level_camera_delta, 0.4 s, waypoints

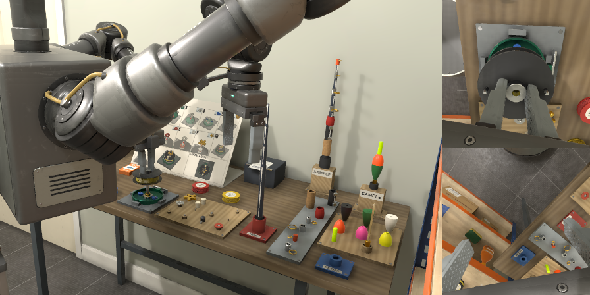R 48 247 763, 0 100 -1, -40 0 92, 110. L -215 460 1168, 1 100 -1, 65 0 76, 23. Camera 561, 1 31 95, 100 -4 0

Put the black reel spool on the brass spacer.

R500500500500500500500 L500542500500500500477
